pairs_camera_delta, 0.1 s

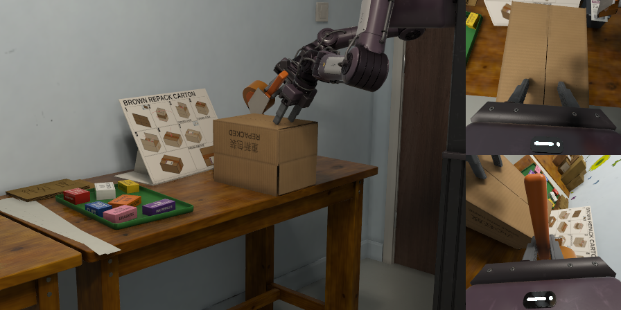R 128 -213 2148, -71 64 -29, -69 -72 11, 22. L 159 -111 1953, -39 74 55, 70 -15 70, 60. Base. Camera 520, 0 -98 -21

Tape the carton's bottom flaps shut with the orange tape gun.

R: position x=-41 y=-34 z=-23 rotation rx=-11.4 ry=+2.8 rz=+2.2 grip=-22 | L: position x=-1 y=+9 z=+1 rotation rx=-0.6 ry=+0.0 rz=-0.3 grip=+1 | base forward=+0 left=+0 turn_left=+0.0
